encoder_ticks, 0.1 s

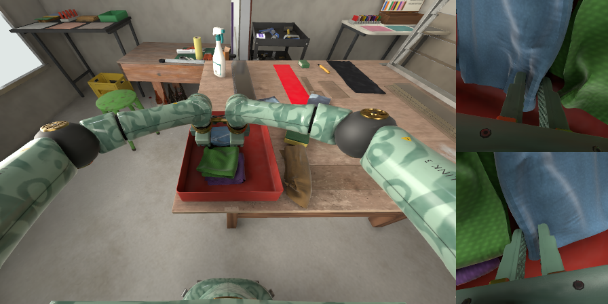R joints 92 9 -97 68 93 -84 -2, 627 -29 28, 29 0 -96, 96 1 29, 16. L joints 87 19 -88 76 88 -89 -3, 628 86 31, 30 0 -95, -95 0 -30, 16. Torso joints 246. Base. Head 0 50. Camera 183 0 495, 64 0 -77, 0 -100 0
3097,2147,944,2820,3105,1096,2028,16,3040,2259,1044,2913,3048,1037,2014,16,246,0,0,2048,2049,2617

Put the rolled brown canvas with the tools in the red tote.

3099,2149,944,2827,3113,1088,2033,24,3043,2261,1045,2918,3065,1026,2017,24,246,0,0,2048,2050,2617
